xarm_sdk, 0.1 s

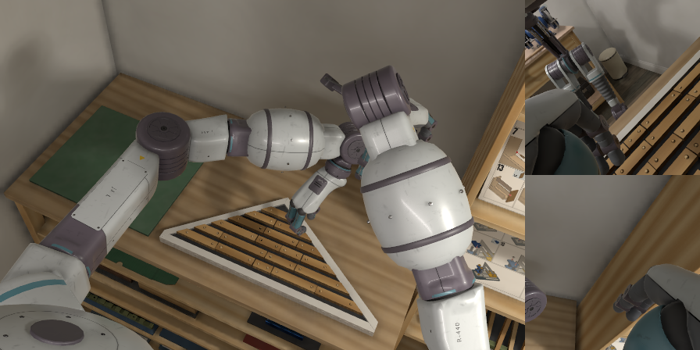R 717 60 568, 0 0 -100, 100 0 0, 119, tips 21 -14 152, 30 130 154, 6 130 155. L 711 236 152, 1 1 -100, 99 14 1, 26, tips 21 -35 154, 34 -81 155, 9 -81 155. Base. Camera 54 -342 1391, 41 48 -78, 78 -62 3
right.set_servo_cartesian([716.6, 59.7, 568.5, -180.0, -0.1, 90.0])
right.set_gripper_position(850)
right.move_thumb(21.3, -13.6, 151.9)
right.move_index(29.9, 129.6, 153.6)
right.move_middle(5.7, 130.3, 154.5)
left.set_servo_cartesian([710.6, 236.3, 152.2, 179.6, -0.2, 98.0])
left.set_gripper_position(183)
left.move_thumb(21.5, -34.9, 153.7)
left.move_index(34.0, -81.1, 154.9)
left.move_middle(9.2, -80.9, 154.6)
base.move(0.0, 0.0, 0.0)

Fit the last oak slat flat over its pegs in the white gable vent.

right.set_servo_cartesian([716.2, 60.2, 568.3, -180.0, -0.2, 90.0])
left.set_servo_cartesian([730.6, 220.0, 168.2, 180.0, -0.5, 93.0])
left.set_gripper_position(184)
left.move_thumb(21.6, -34.8, 153.7)
base.move(-0.1, 0.0, 0.0)
